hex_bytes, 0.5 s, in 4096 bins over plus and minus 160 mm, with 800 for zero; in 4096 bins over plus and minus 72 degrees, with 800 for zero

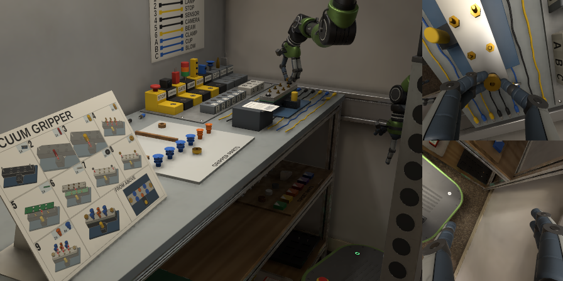R 702 719 1864, -14 87 48, -4 -49 87, 126, tips 0 -75 146, 12 74 147, -12 74 147. L 332 478 2030, 0 100 -2, -54 1 84, 20, tips 0 20 146, 12 -16 147, -12 -17 147. Base. Camera 1440, 0 35 94, 100 -1 0

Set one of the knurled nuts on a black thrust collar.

80080080080080080000080080080080080080080080080080480E7FB7F87F8863C578008C682C80076781C80077C81A800800800
